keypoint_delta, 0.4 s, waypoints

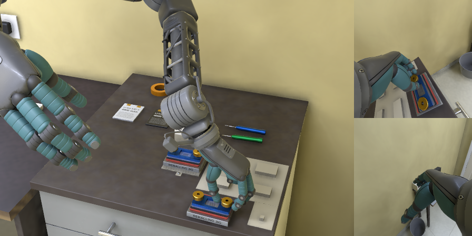R -112 304 485, 68 72 11, 25 -10 -96, 96, tips 15 -12 123, 21 106 124, 4 106 125, -13 107 122. L 102 701 797, -1 100 0, -93 -1 36, 26, tips 15 -26 125, 24 -67 125, 6 -68 125, -10 -40 66. Base. Camera 1547, 0 53 85, 100 1 0

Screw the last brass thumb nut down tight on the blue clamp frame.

R500500500 L499500499504501454502500544t499500500i500500500r500500500 B500500500
